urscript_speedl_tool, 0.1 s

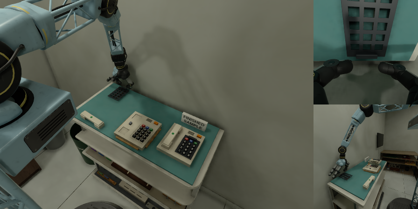R -216 835 1112, 3 98 18, -85 -8 52, 48, tips 0 -37 158, 30 124 157, 0 34 160, -30 125 157. Base. Camera 896, 2 68 74, 100 -3 0

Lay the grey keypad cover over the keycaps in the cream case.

speedl(in_tool([0.017, 0.010, 0.029, 0.00, 0.01, -0.04]), a=5)
rq_move(176)
set_thumb([0.000, 0.000, 0.000])
set_index([0.000, 0.000, 0.000])
set_middle([0.000, 0.000, 0.000])
set_ring([0.000, 0.000, 0.000])
set_base([0.000, 0.000, 0.00])
